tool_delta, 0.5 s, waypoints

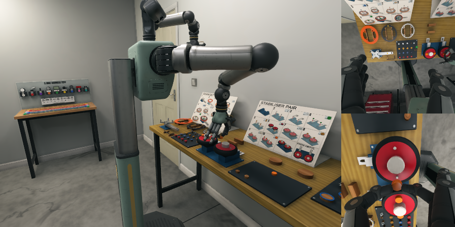R 258 374 935, 0 100 0, -86 0 -50, 16, tips 0 -19 129, 23 88 141, 0 14 131, -23 89 140. L 166 -34 1353, 0 100 0, 36 0 -93, 126, tips 0 76 145, 23 -74 147, 0 -74 147, -23 -74 147. Base. Camera 495, -1 24 97, 100 3 0

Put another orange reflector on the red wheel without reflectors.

R499499513499501500485t500506497i500502499m500491496r500501499 L500500500500500500500 B500500500
